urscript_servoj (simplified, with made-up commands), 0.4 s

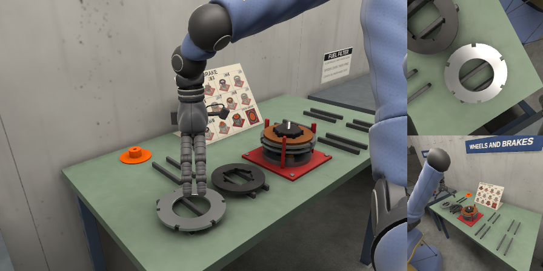R joints -7 138 25 130 -58 45 47, 514 -333 118, -4 7 -100, -35 93 8, 152, tips 0 -118 157, 15 118 160, -15 118 160. Torso joints 304. Base. Camera 244 291 513, 34 -85 -41, -94 -35 -4
servoj([-0.1282, 2.4067, 0.4280, 2.2706, -1.0119, 0.7903, 0.8235])
rq_move(0)
set_thumb([0.000, -0.118, 0.157])
set_index([0.015, 0.118, 0.160])
set_middle([-0.015, 0.118, 0.160])
set_torso([0.304])
set_base([0.000, 0.000, 0.0000])

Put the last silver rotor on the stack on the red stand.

servoj([-0.2550, 2.3655, 0.5055, 2.3049, -0.9908, 0.7005, 0.7655])
